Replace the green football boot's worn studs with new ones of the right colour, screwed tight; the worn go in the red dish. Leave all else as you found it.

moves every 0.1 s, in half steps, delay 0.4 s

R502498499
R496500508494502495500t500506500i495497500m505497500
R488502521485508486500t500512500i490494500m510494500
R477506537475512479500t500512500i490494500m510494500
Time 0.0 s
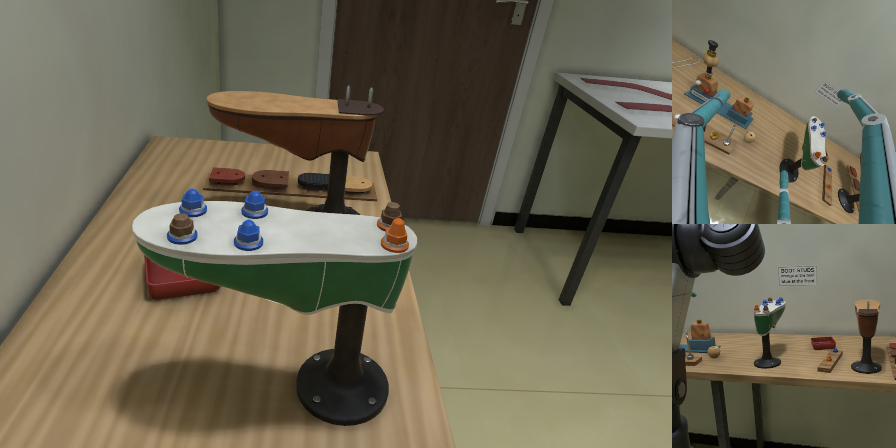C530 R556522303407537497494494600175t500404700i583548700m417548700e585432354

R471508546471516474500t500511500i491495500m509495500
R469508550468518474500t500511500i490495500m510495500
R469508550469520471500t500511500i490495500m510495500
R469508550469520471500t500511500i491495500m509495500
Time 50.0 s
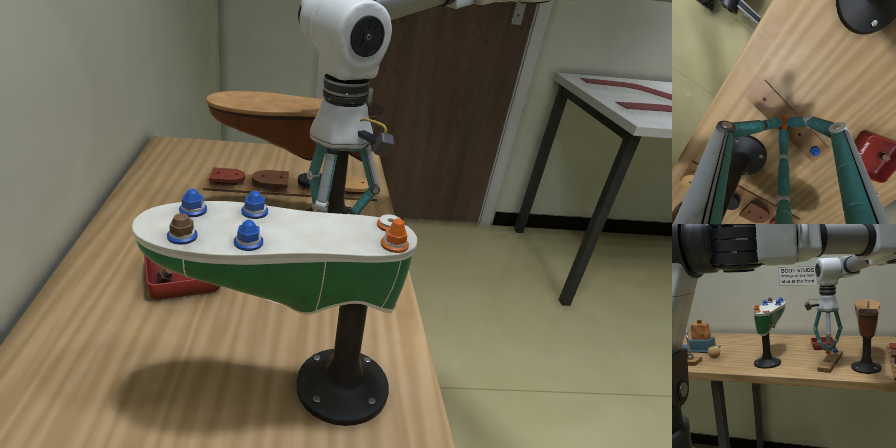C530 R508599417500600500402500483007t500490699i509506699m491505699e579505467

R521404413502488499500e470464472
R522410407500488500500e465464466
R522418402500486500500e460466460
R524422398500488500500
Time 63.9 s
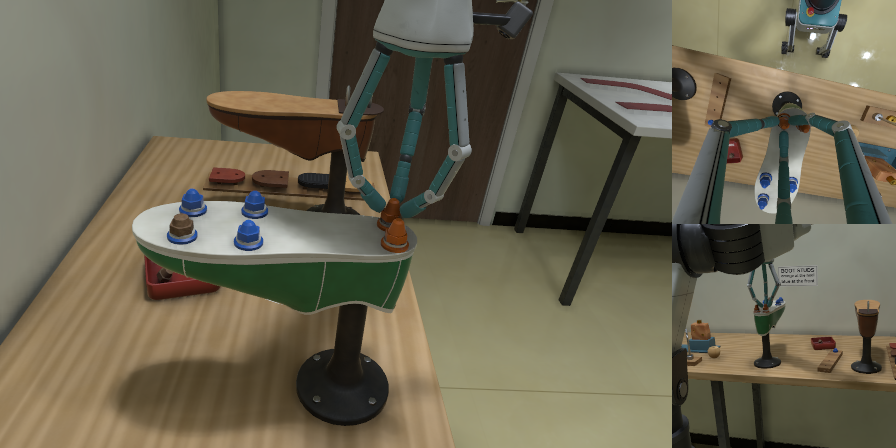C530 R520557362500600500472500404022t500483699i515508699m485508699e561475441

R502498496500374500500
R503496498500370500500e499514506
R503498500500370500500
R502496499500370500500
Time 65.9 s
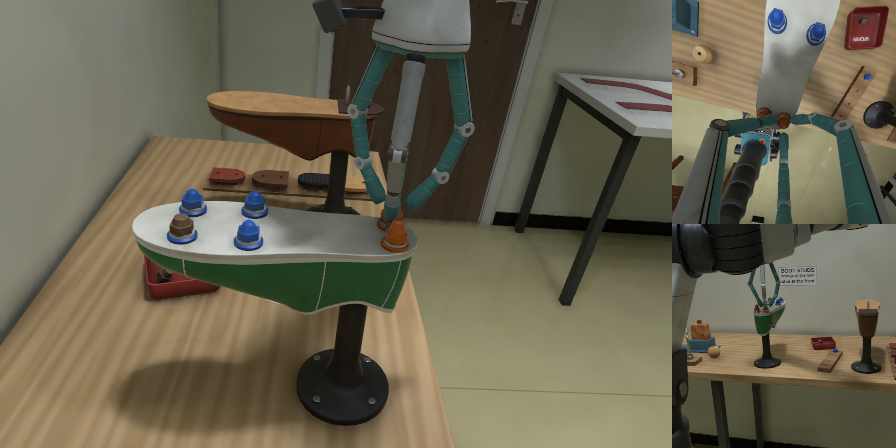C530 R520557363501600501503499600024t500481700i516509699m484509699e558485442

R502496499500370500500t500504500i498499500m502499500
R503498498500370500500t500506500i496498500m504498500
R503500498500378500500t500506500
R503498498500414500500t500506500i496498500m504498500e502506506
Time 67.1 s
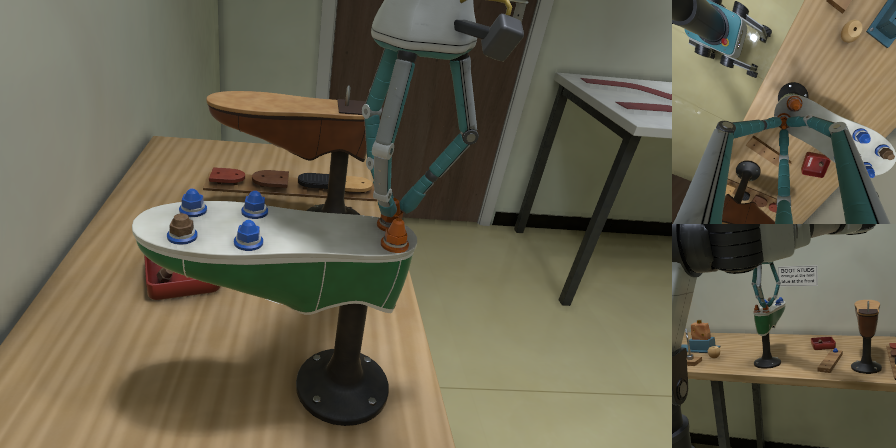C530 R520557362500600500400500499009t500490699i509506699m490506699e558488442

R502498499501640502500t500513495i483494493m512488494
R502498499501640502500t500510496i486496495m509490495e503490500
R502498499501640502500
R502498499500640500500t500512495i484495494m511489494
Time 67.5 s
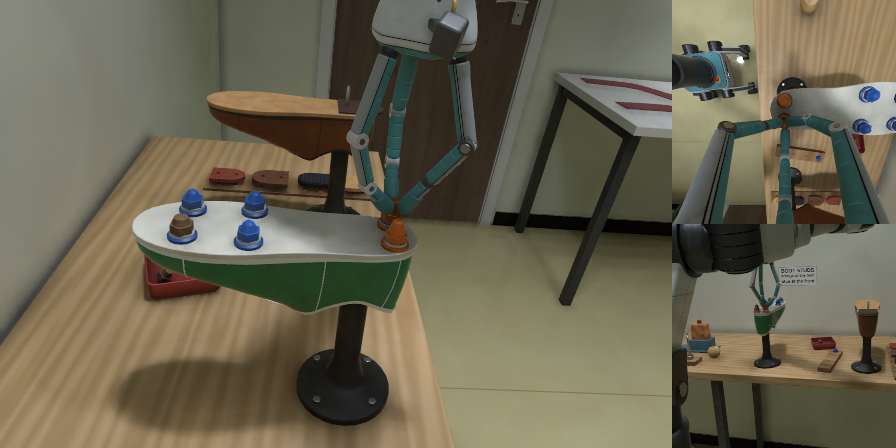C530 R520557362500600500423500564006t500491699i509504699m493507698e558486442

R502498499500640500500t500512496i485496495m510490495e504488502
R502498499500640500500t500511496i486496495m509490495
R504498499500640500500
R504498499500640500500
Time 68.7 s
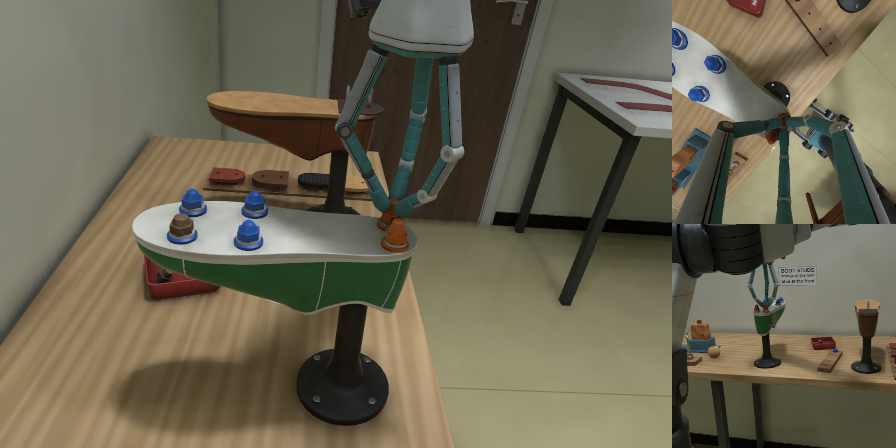C530 R520557362500600500600500506007t500491699i509504698m491505698e559481442

R502498496500640500500i487496495m510490495
R502498496500640500500t500512496i486495495m511490495e506484501
R502498496500632500500t500509497i490496496m509493496
R500498497500598500500t500503499i497499499m503498499
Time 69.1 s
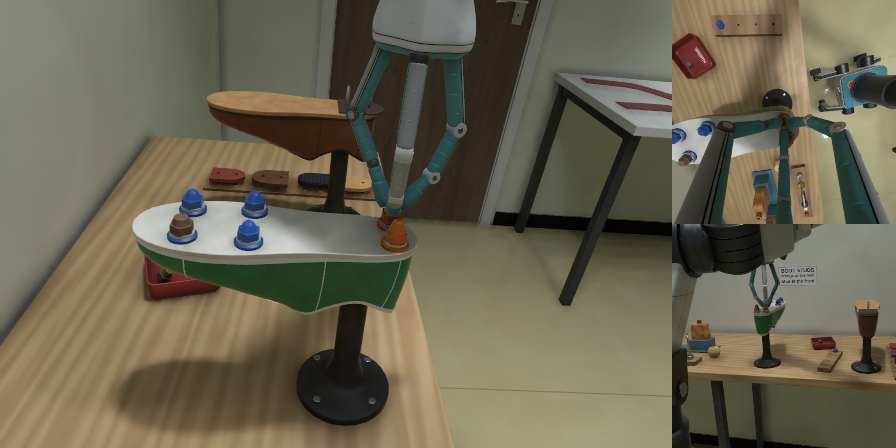C530 R520557363500600499564500423007t500491699i508505698m491505698e560478442

R500498497500556500500t500499500i501500500m499500500
Rt500499500i501501500m499501500
Rt500499500i501502500m498501500
R503498498t500498500i501502500m497501500
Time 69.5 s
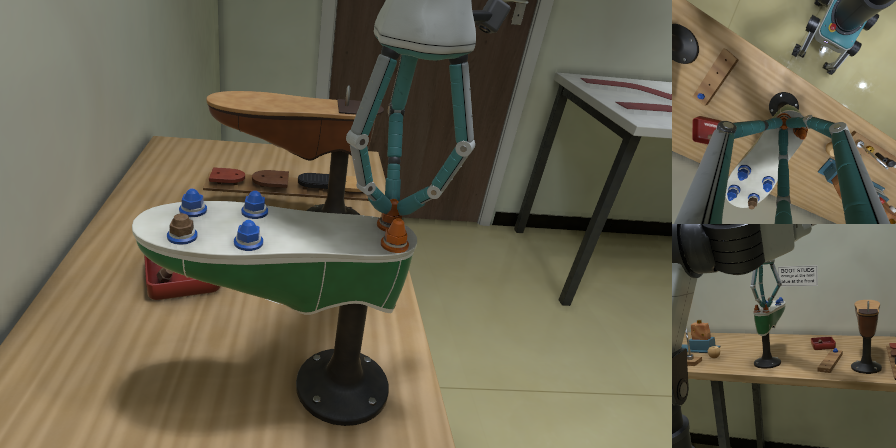C530 R520557363500600500497500400007t500491699i508505698m491504698e561476441

R503498498500500500500t500494500i504503500m495503500
Rt500493500
Rt500495500i504502501m497502501
R503498500500492500500m499501501
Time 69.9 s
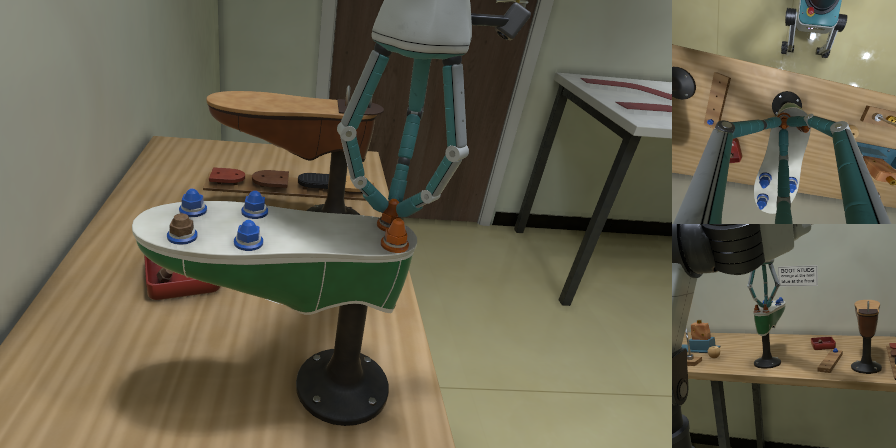C530 R520557362500600500473500404012t500488699i510506699m489506699e561475441

R503496500500454500500
R504496499500410500500i501500500m500501500
R503496498500376500500e498514504
R503498498500362500500
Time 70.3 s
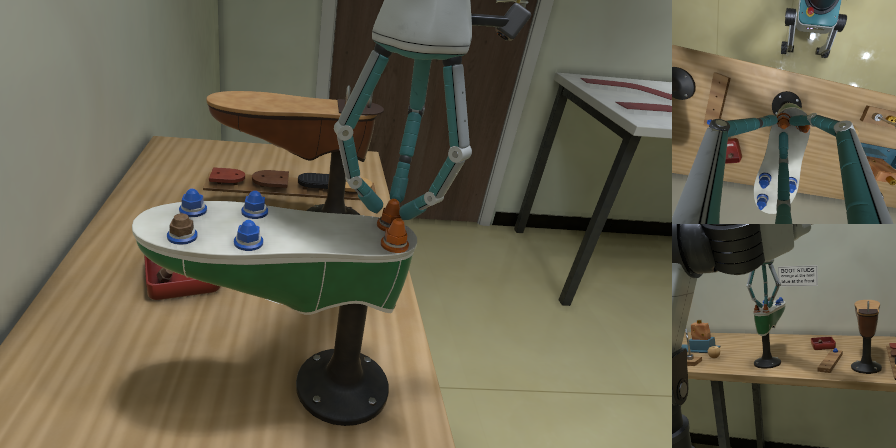C530 R520557362500600500473500404023t500481699i515509699m484508699e561475441

R502498499501360502500
R502498499501360502500
R502498499500360500500
R503498498500360500500e498516504
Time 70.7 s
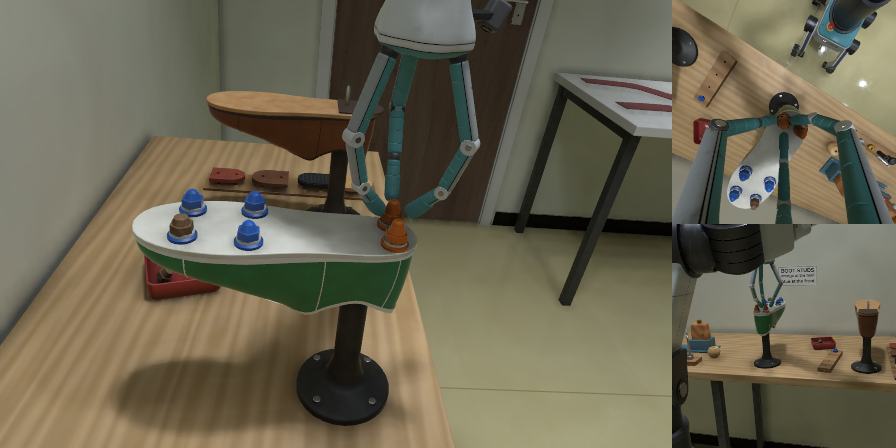C530 R520557362500600499514499401024t500481699i516509699m484509699e560477442

R503498498500360500500
R503498498500360500500
R503496498500360500500e499514506
R502498499500360500500
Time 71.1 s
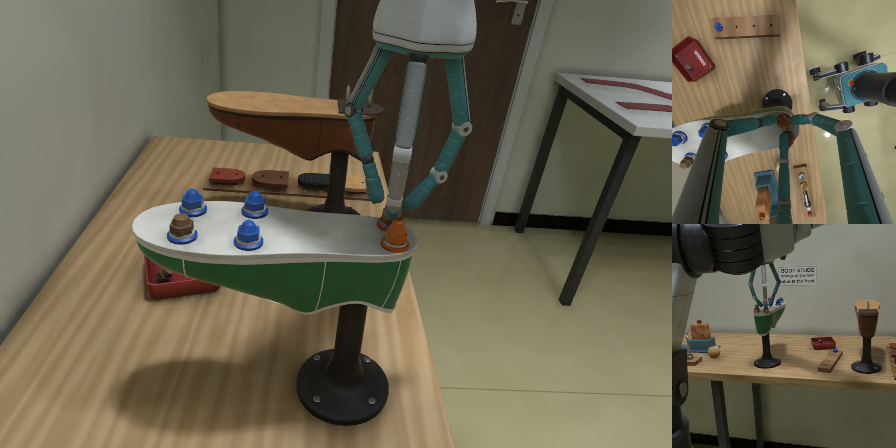C530 R520557363500600500583500444024t500481699i516509699m484509699e560480442

R502498499500358500500
R503498498500358500500e498510501
R503498498500360500500
R503496498498360501500
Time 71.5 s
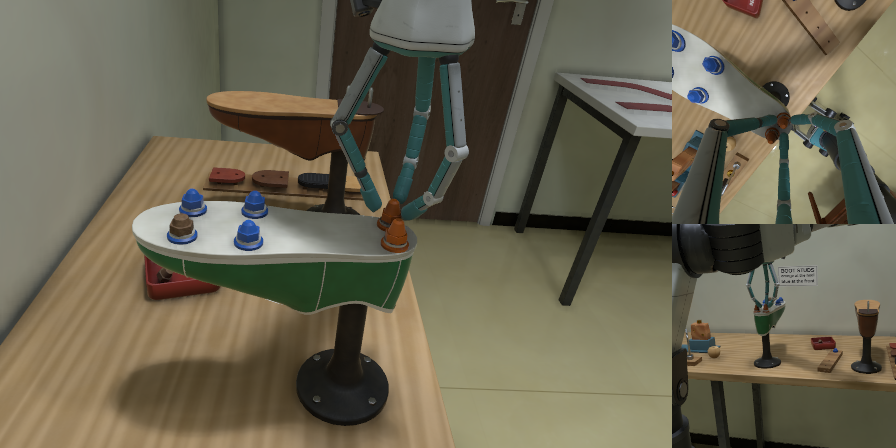C530 R520557363501600500594499534024t500481699i516509699m484509699e559482442

R503496498498360501500
R502498499500360500500
R502498499500360500500e501508504
R503498498500360500500
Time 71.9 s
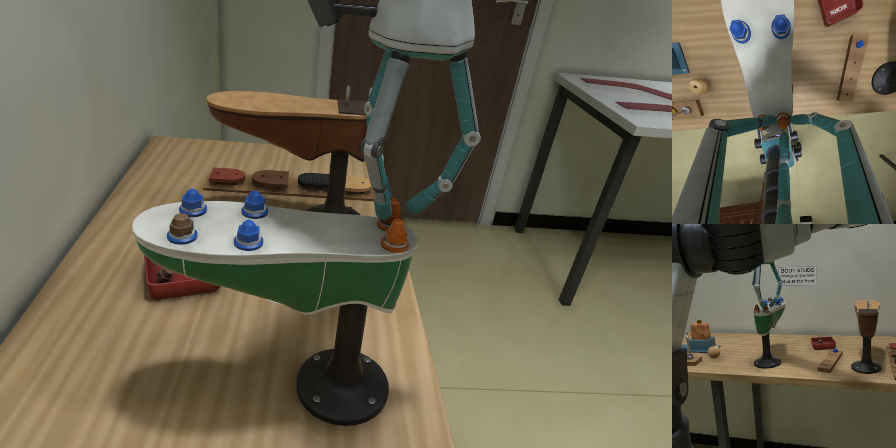C530 R520557362501600500537499593024t500481699i516509699m484509699e559484442

R503496498500360500500
R503498498500360500500t500502500i498499500m502499500
R502498499500360500500t500508500i496497500m504498500
R502500499500366500500t500506500e502510506
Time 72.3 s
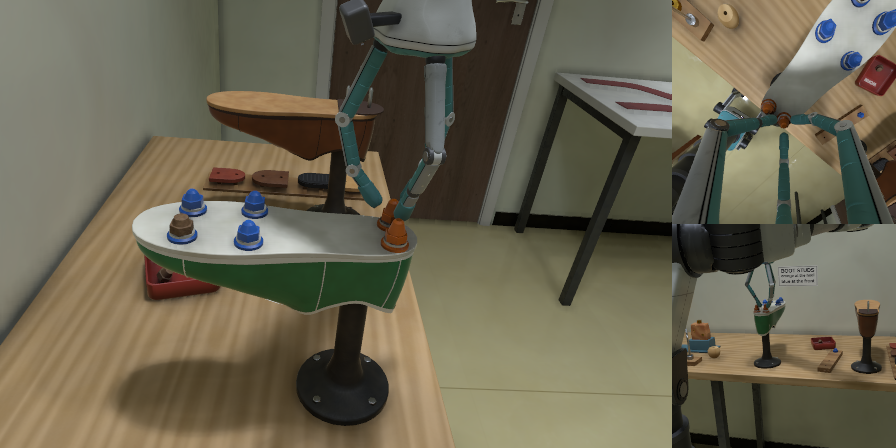C530 R520557363501600500466500594024t500481699i516509699m484509699e558486442

R503498498498406501500t500505500i496497500m504498500
R503498498500450500500t500504500i496498500m504497500
Rt500503500i496498500m504497500
R502498499500504500500t500504499i495497498m505497498
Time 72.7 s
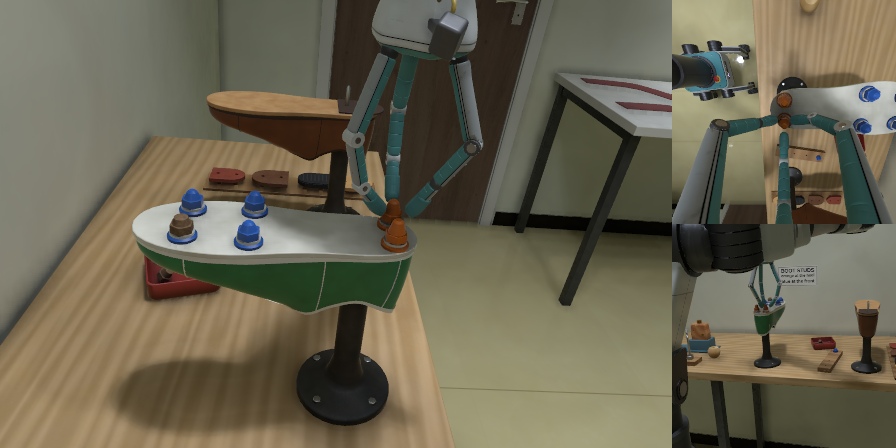C530 R520557363500600501407500538020t500484699i514508699m486508699e558488442

R502498499501546502500t500509496i487493494m512493495
R502498499501592502500t500515494i480489491m519490491
R503498498500624500500t500515494i480489491m519489491
R502498499500636500500i480491491m517488492e504492502
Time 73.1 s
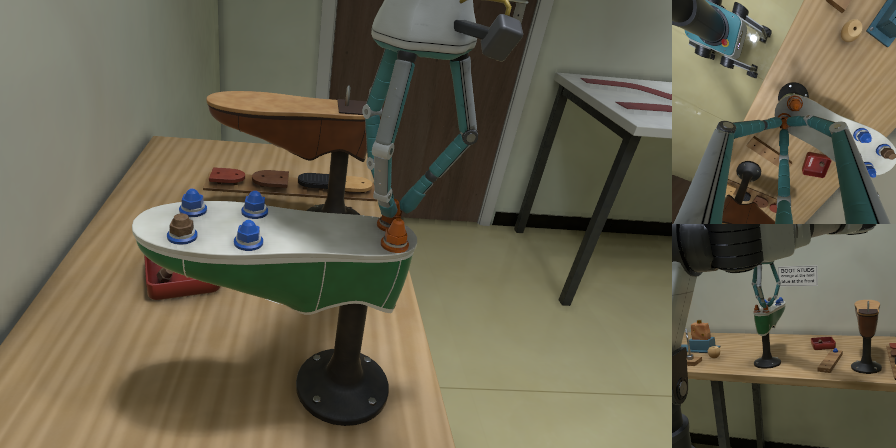C530 R520557362500600500400500496010t500490700i510506700m490506700e558488442

R502498499500638500500
R502498499500640500500
R502498499500640500500i479492491m516488492e503492500
R502498499500640500500
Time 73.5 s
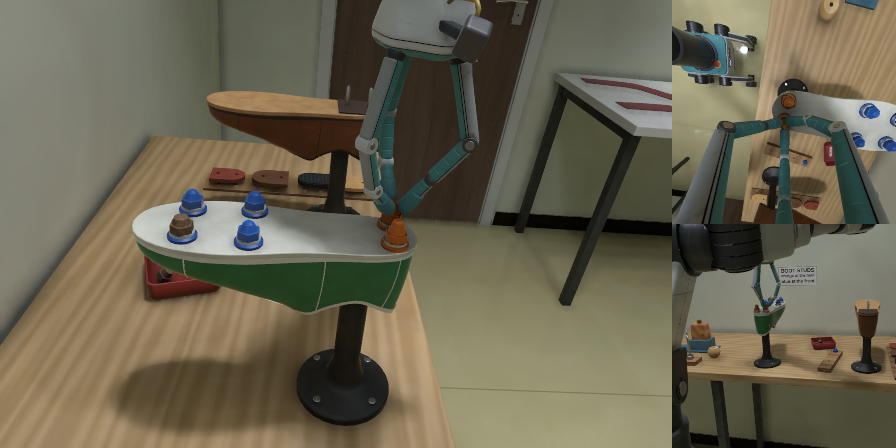C530 R520557362500600500412500547006t500491698i509504699m492506698e558487442

R502498499500640500500
R503498500500640500500e504490502
R503498500500640500500
R504498499501640502500
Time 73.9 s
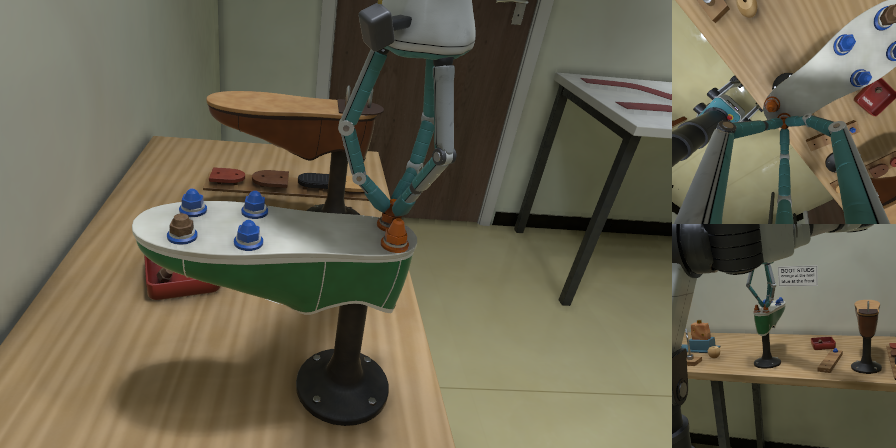C530 R520557362501600500465500594006t500491698i509503699m492505698e558486442

R504498499501640502500
R504498499500640500500e505490504
R504498499500640500500
R504498499500638500500
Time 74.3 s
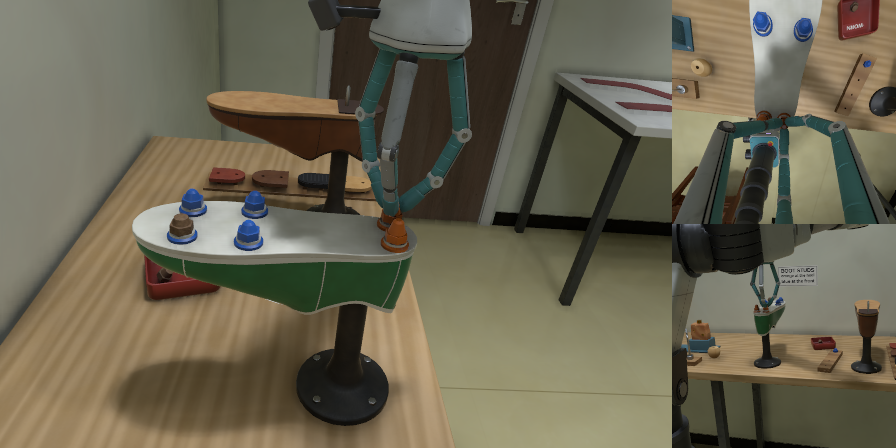C530 R520557362501600500555500584006t500491698i509504699m492505698e559483442

R504498499500638500500i480493492m516487492e503486498
R504498499500638500500
R503498498499640498500
R503498498500640500500
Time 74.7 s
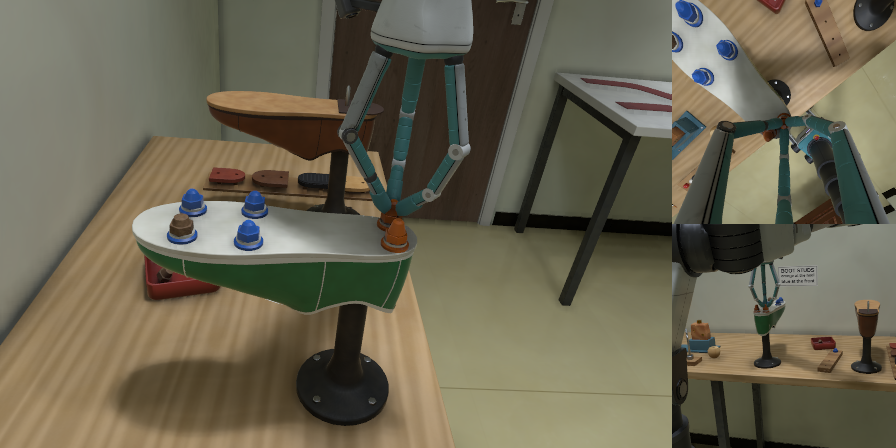C530 R520557362500600500599500515006t500491698i509504698m492505699e559481442

R503498498500640500500e504484499
R503498498500640500500
R503498498500640500500
R503498498500632500500t500511496i485494494m513491494
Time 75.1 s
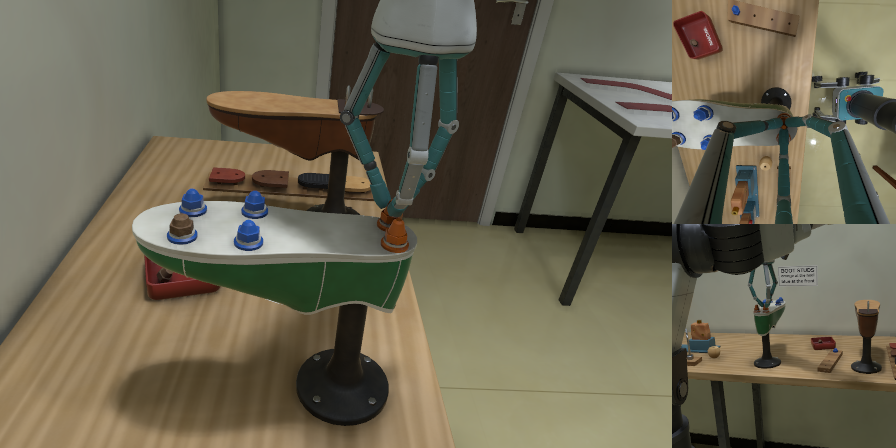C530 R520557363500600499584500446006t500491698i508504698m491505699e560479442

R503498498500598500500t500504498i495498498m505497498
R503498498500556500500t500499500i501500500m499500500
Rt500499500i501501500m499500500
R502498499500506500500t500498500i501501500m499500500
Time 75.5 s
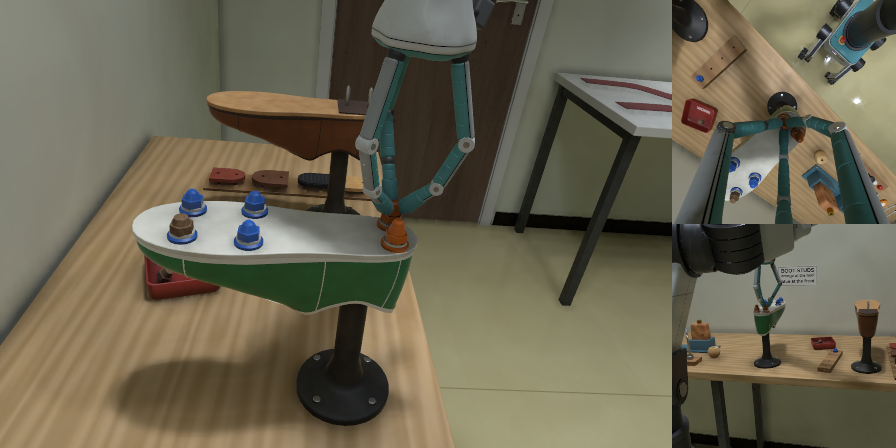C530 R520557363500600500517500401006t500491698i508504699m491505699e560477442

Rt500498500i502501500m498501500
Rt500494500i505503500m495502500
Ri505503500m495503500
Rt500495501i504503501
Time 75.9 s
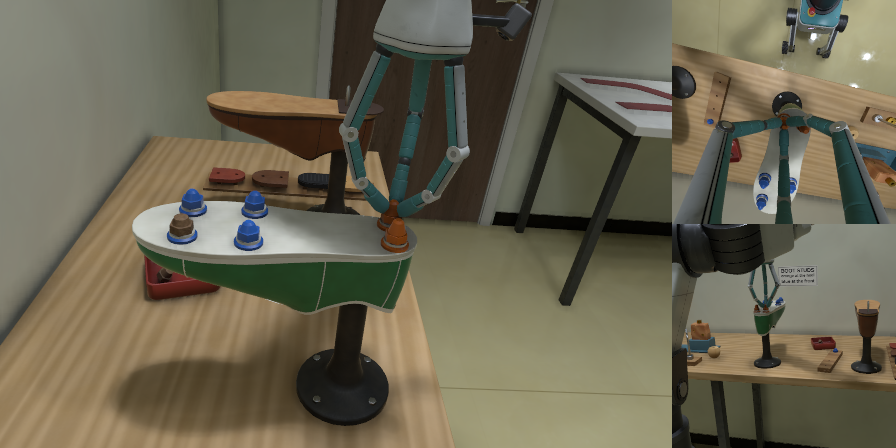C530 R520557363500600500473500404010t500490699i510505699m490506699e561476441

R503498498500492500500
R502496496500454500500
R502496496500410500500e498508501
R502496496500378500500
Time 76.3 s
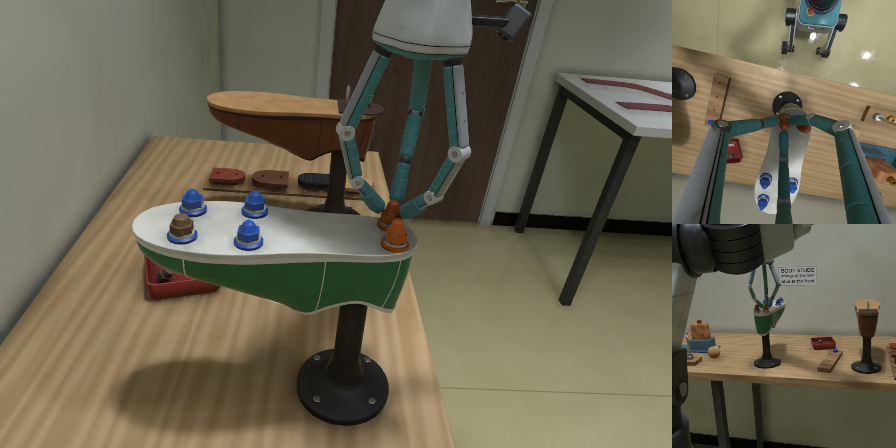C530 R520557363500600500472500404020t500484699i514507699m486508699e561476441

R503496498500366500500
R503498498500364500500
R502498499500362500500e498516504
R502498499500362500500
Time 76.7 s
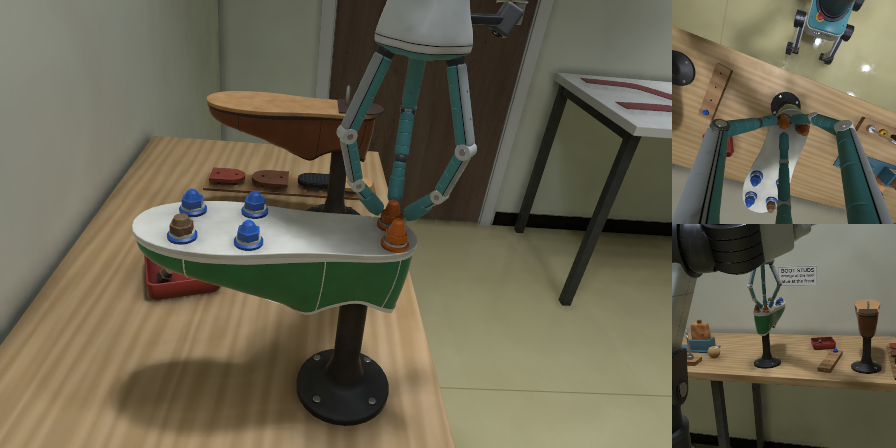C530 R520557362500600500504500400024t500482700i516509700m484509699e560477441

R503498498500362500500
R503498498501362502500
R503498498501362502500e498514504
R503498498500362500500
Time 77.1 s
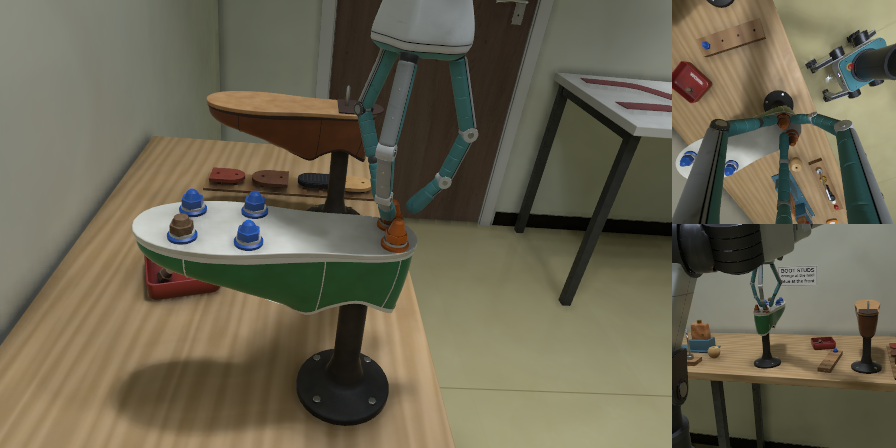C530 R520557362501600499575499434024t500482700i516509700m484509699e560479442

R503498498500362500500
R503498498500362500500
R502496499500362500500e500510503
R502498499500362500500
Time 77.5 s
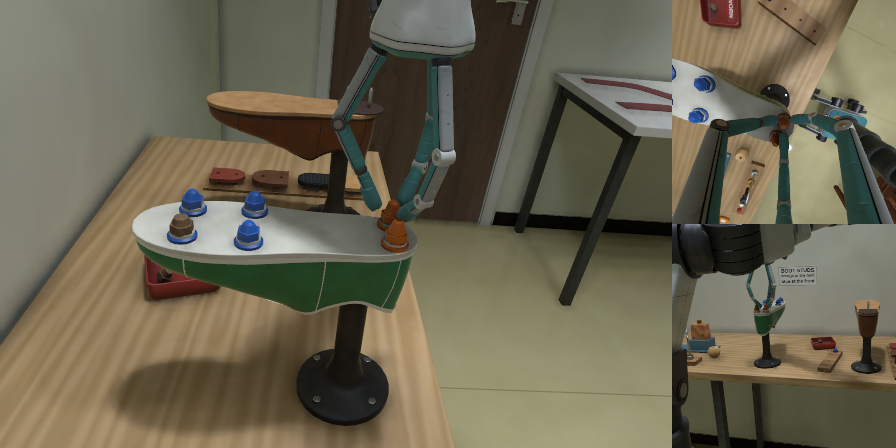C530 R520557362500600500599500510024t500482700i516509700m484509699e559481442

R503498498500362500500
R503498498500362500500
R502498499500362500500e500510503
R503496498500362500500
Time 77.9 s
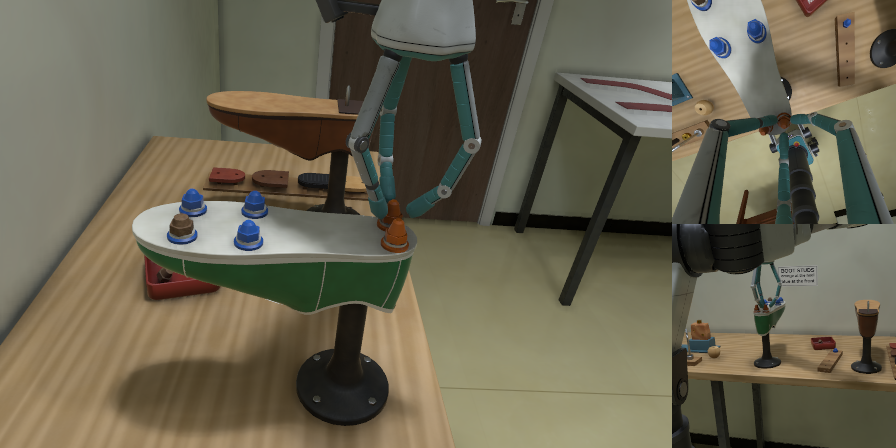C530 R520557362501600500568499573024t500482700i516509700m484509699e559484442

R503498498500362500500
R503498498500362500500
R502498499500362500500e501512504
R502498499500362500500
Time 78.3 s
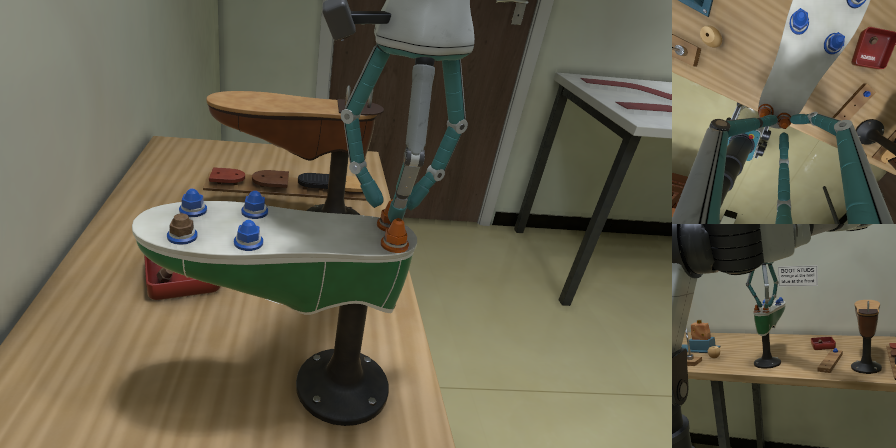C530 R520557362501600501492499600024t500482700i516509700m484509699e558485442

R503498498500362500500
R503498498500362500500
R502496499500362500500t500503500i497499500m501499501e502508506
R502498499500362500500t500505500i495497500m506496501
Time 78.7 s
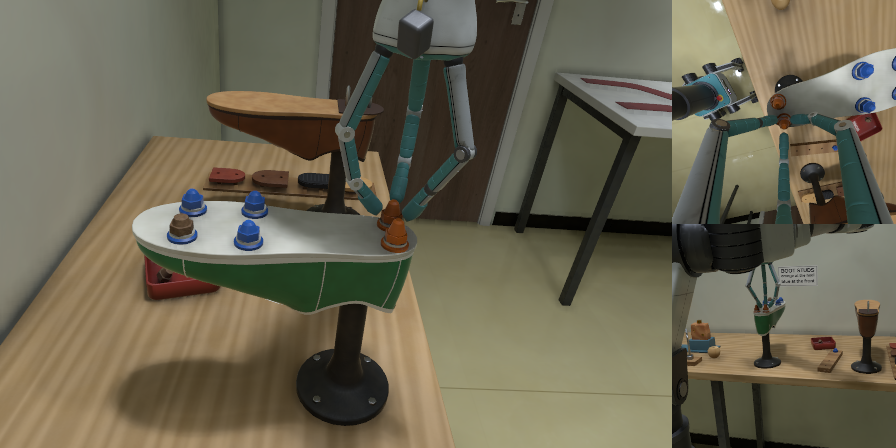C530 R520557362500600501416500554024t500482700i516509700m484509699e558487442

R502496499500370500500t500505500i495497500m504498500
R503498498500408500500t500505500i495497500m505497500
R503498498500452500500t500502499i497499499m503498499
Rt500507498i491495497m510494497
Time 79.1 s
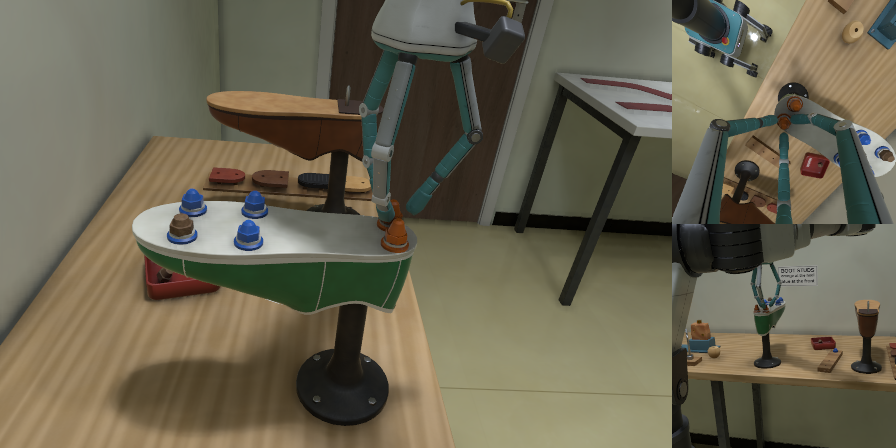C530 R520557362500600500401500485023t500482700i516509700m484509699e558489442

R503498498500504500500t500512495i484491493m517491493
R502498499500546500500t500513495i483490492m519490492
R502498499500590500500t500510497i488493495m515492494e501490502
R503498498500624500500t500509497m514491494
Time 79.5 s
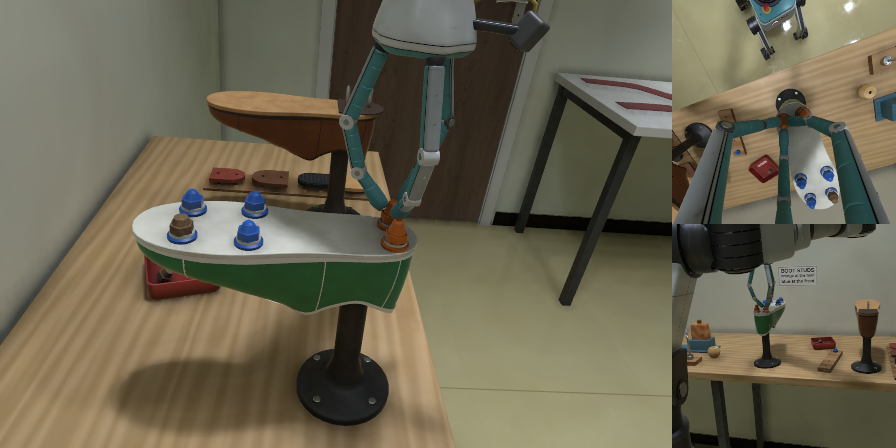C530 R520557362500600500427500431011t500488699i510506700m489506700e558490443

R503498498501636502500i487494495
R503498498500640500500i486495494
R503498498500640500500e503494500
R503498498500640500500t500510497i485494494m514489494
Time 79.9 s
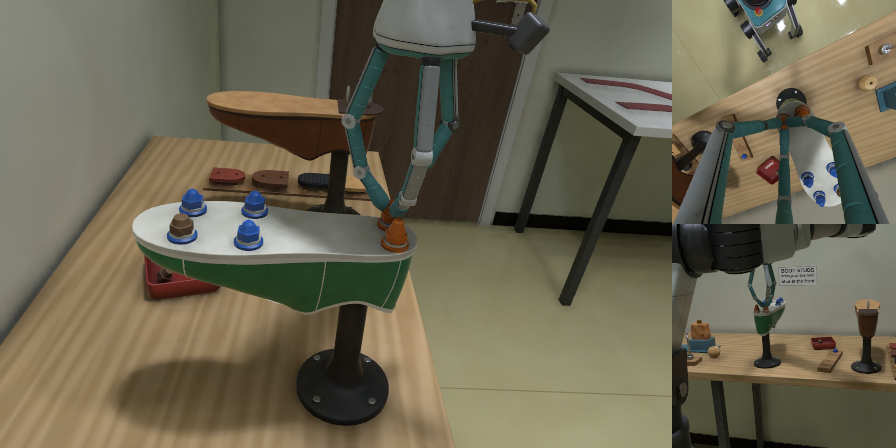C530 R520557362500600500410500456007t500490698i509504699m492506699e558489443

R503498498500638500500t500509497i486494494m513489494
R503498498500638500500e503492500
R503498498500640500500
R503498498500640500500i485495494m512489494
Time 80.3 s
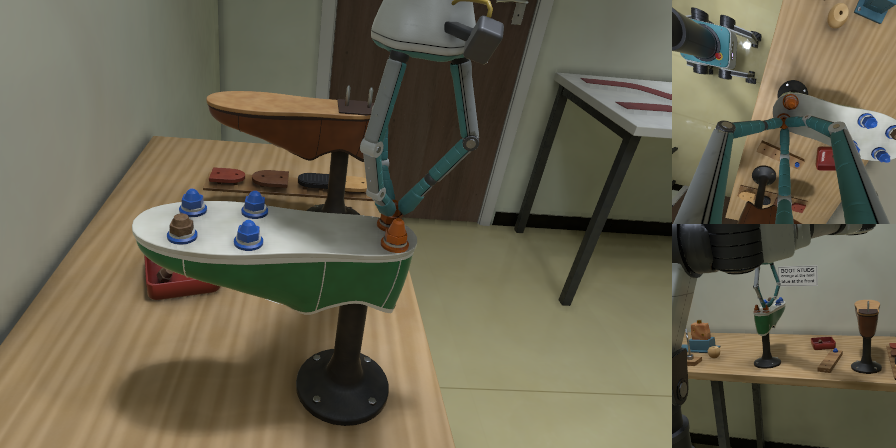C530 R520557362500600500407500537007t500490698i509504699m492506699e558487442

R503498498500640500500i484494494m513488494e503492500
R503498498500640500500t500511496i482493493m515487492
R503498498500640500500t500513495i480492492m517486491
R503498498500638500500i479491491m518485491
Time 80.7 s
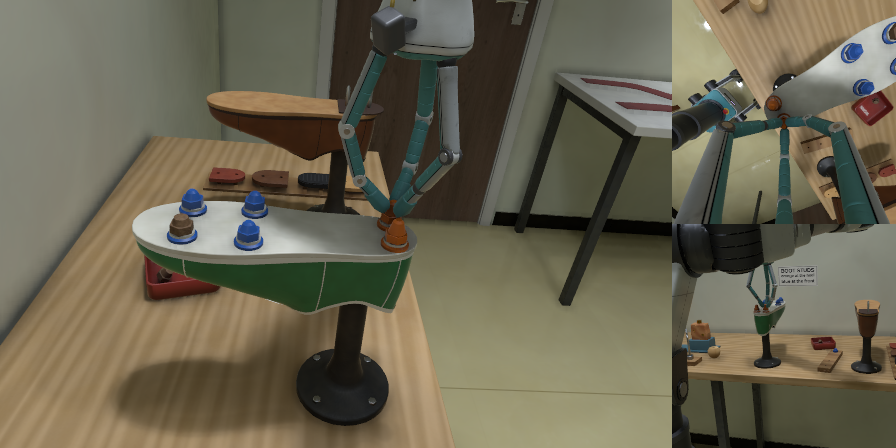C530 R520557362500600501464500593007t500491698i509504699m492506699e558486442

R503498498500638500500e506486505
R503498498500638500500
R503498498500640500500
R503498498500640500500t500508497i485495494m512489494
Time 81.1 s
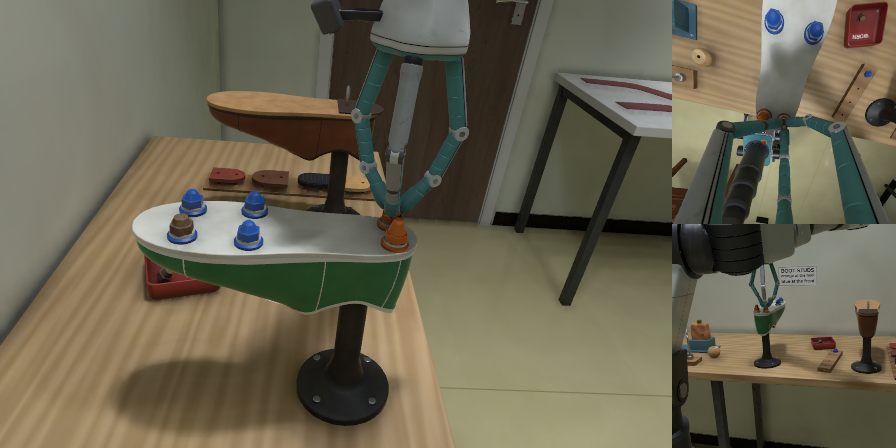C530 R520557362501600500545500589006t500491698i508504699m492506699e559484442

R503498498500640500500t500510496i483494493m513488493
R502498496500640500500t500509497i485495494m512489494e505490504
R502498496500640500500
R502498496500640500500t500510497
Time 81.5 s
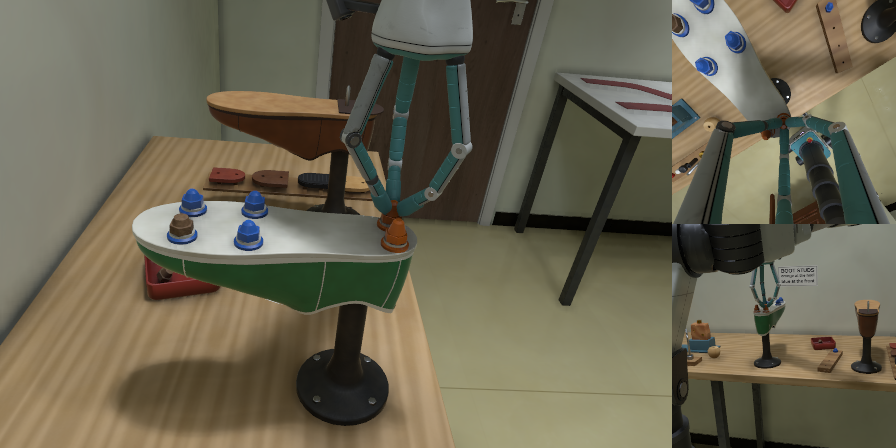C530 R520557362501600499596500527006t500490698i508504699m492505699e559482442

R502498496500632500500t500508497i487496495m510491495
R503498498500596500500t500503499i496499499m503497499e504492502
R503498498500556500500t500499500i500501500m499499500
Rt500499500i500503500m498499500
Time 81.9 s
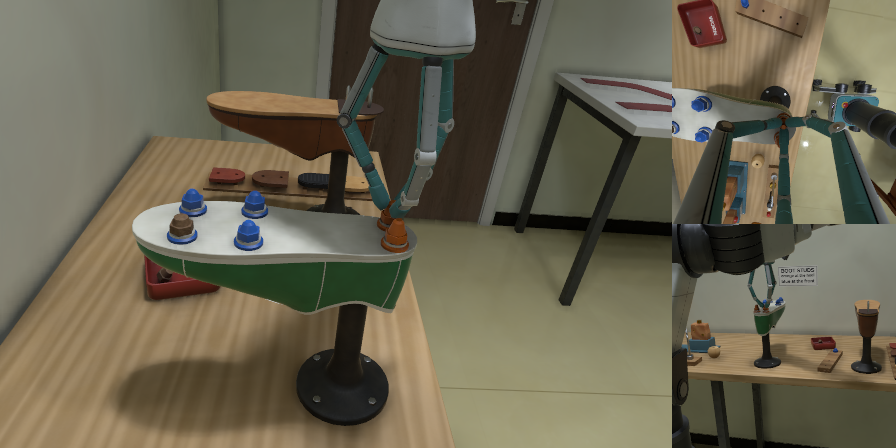C530 R520557362500600499590499456006t500490698i508504699m492505699e560480442

Rt500498500i500503500m497500500
Rt500498500i501503500m497500500
R502498499t500495500i505503500m494503500
Rt500494500i505503500
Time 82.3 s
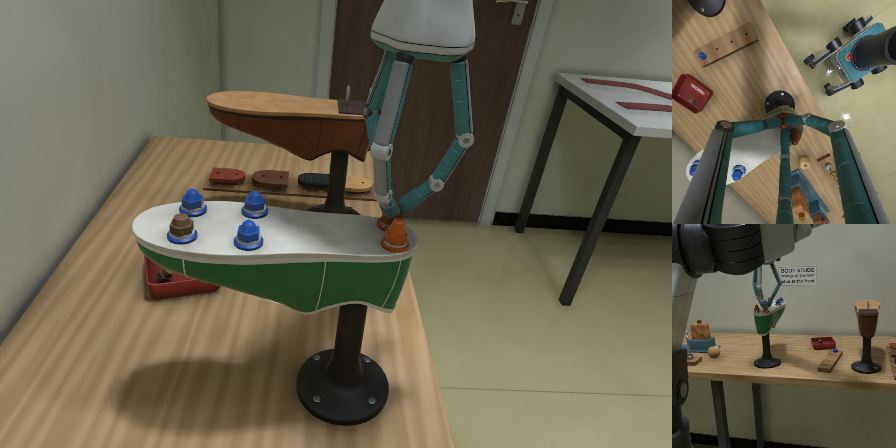C530 R520557362500600499547499412008t500489699i510502699m492507699e560478442

Rt500497500m496502500
Rt500498501i503502501m497502501
R502502499t500499501
R502508499m498501500
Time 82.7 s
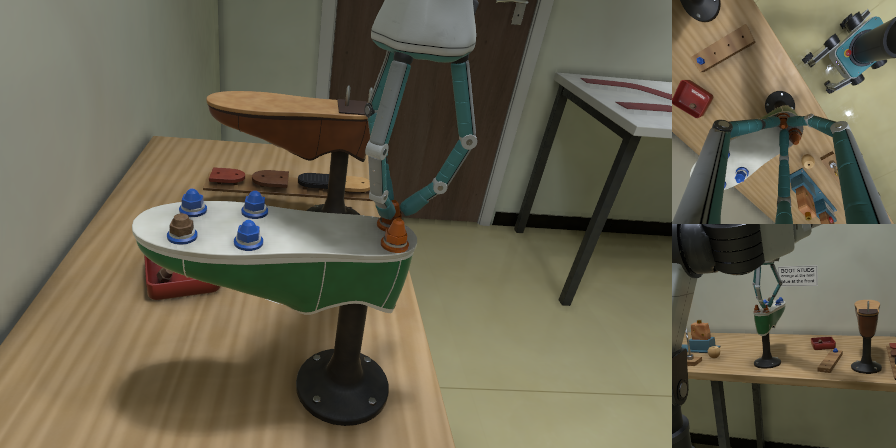C530 R520557362500600499545499411015t500485699i511506699m488507699e560478442

R502512499500498500500t500499500i501501500
R503512500
hold
R503502498
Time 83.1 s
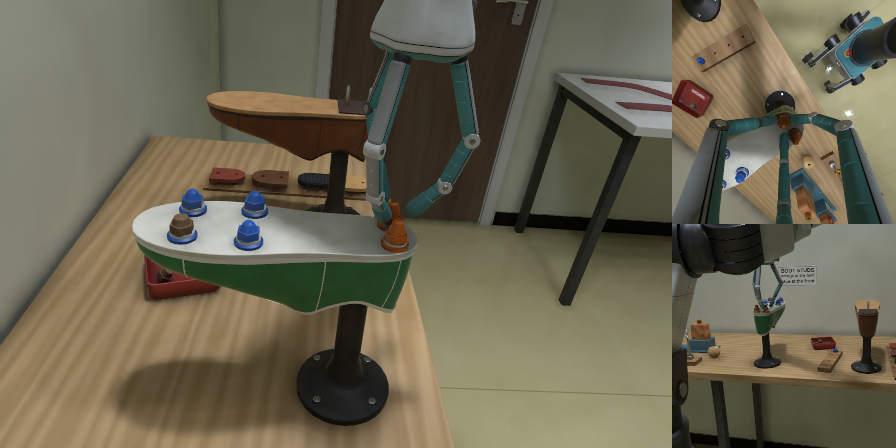C530 R520558362500600499545499411025t500481700i516509700m483510700e560478442

hold
Rt500503500i497499500m502499500
R502498499t500505500i495498500m504498500
Rt500505500
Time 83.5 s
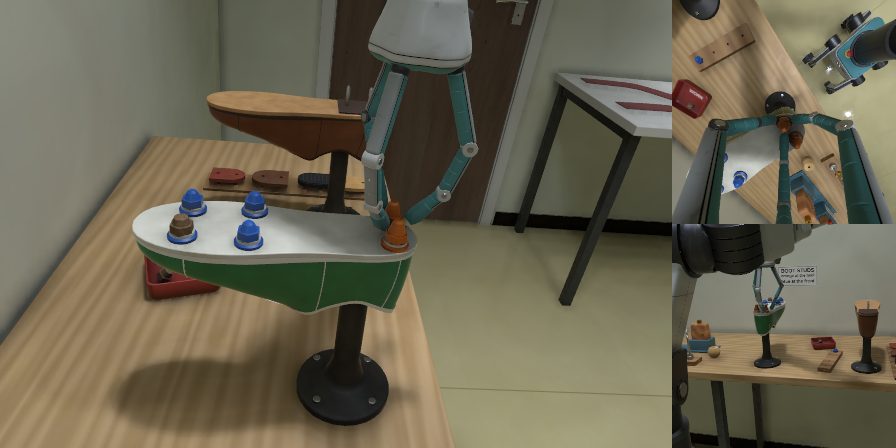C530 R520560363500600499546499411027t500480700i517510700m483510699e560479442

Rt500504500i496498500m504497500
Rt500504498i495497498m505497498
Rt500515494i482489492m518489492
R503498498500502500500t500520492i475485488m524486489
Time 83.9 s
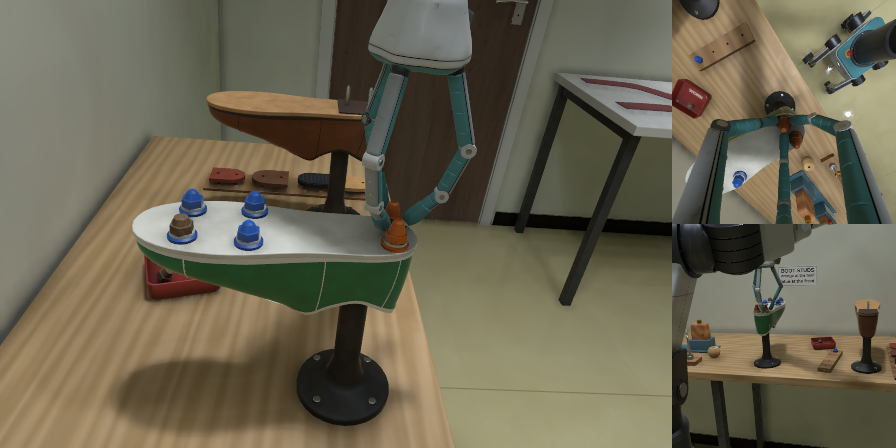C530 R520560362500600499546499411019t500485700i513508700m486509699e560479442

R503498498500514500500i475485488m524486489
R503496498500528500500t500521492i473484487m526485488
R503496498500540500500
R503496498500544500500
R503496498500544500500i472486487m524483488
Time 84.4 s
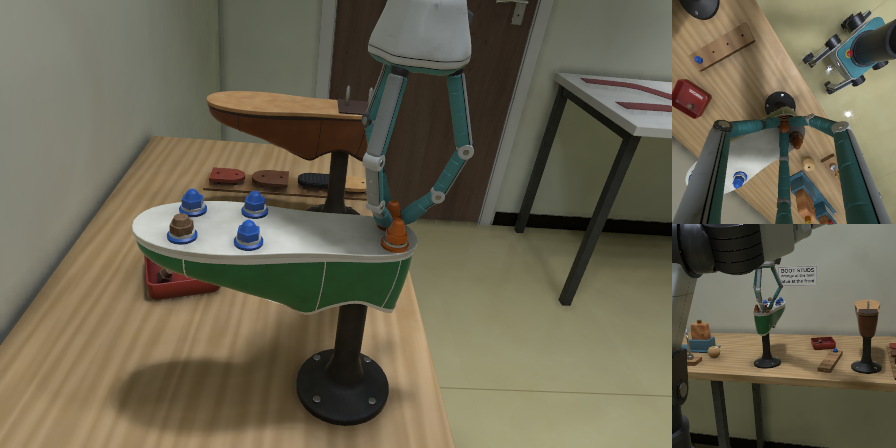C530 R520560363500600499545499411013t500488698i511507699m489507698e560479442

R503496498500544500500t500523491i467485485m526481486e503492500
R503496498500544500500t500526489i464485482m528478484
R503496498500544500500t500527489i462484481m530477483
R503496498500544500500i461485481m528477483
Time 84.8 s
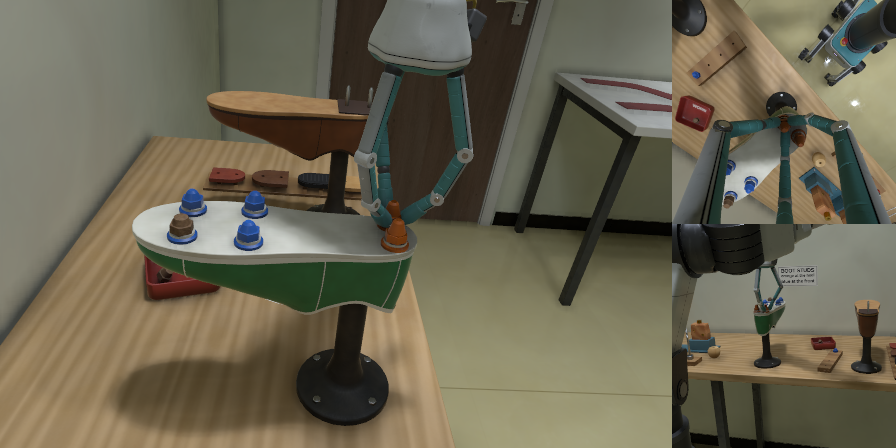C530 R520560362500600499527499404012t500488698i512505699m491508698e560479442

R505496496502544499500i461486481m527476483
R505496496502544499500t500526489i462487482m526476484
R505496496500542500500
R506496498501530502500i462489482m525475484
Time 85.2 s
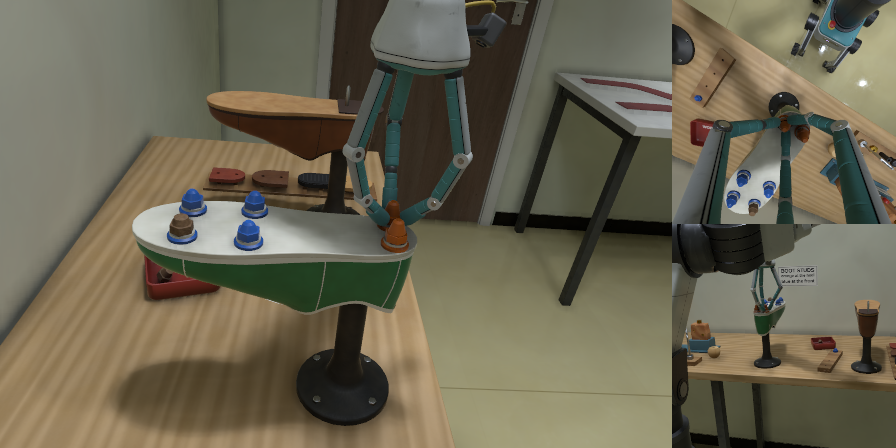C530 R520560362500600499501499400012t500488698i513504699m492508698e560478442

Ri460489481m524474484
R505496496
R505496496500502500500t501526489i459490481m524471483
Rt501526489i458491480m524470483
